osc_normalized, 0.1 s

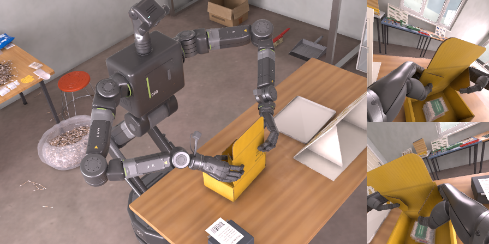R 525 -50 160, 6 85 -53, 100 -7 0, 51, tips 18 12 124, 21 77 124, 4 79 124, -12 81 121, -27 84 109. L 532 76 161, -5 -85 -53, -100 5 0, 4, tips 17 -44 120, 21 -62 124, 4 -62 124, -12 -67 121, -28 -63 109. Base. Camera 1272 -872 1381, -58 47 -66, 70 71 -11

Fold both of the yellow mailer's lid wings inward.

[0.000, 0.000, 0.000, 0.000, 0.000, 0.000, 0.07, 0.019, -0.101, 0.013, 0.000, 0.038, 0.001, 0.001, 0.019, 0.000, 0.001, 0.019, 0.001, -0.001, 0.017, 0.002, 0.000, 0.000, 0.000, 0.000, 0.000, 0.000, 1.00, 0.000, -0.008, -0.006, -0.001, 0.006, -0.006, -0.005, 0.006, 0.000, 0.000, 0.000, 0.000, 0.000, 0.000, 0.000, 0.000, 0.000, 0.000]
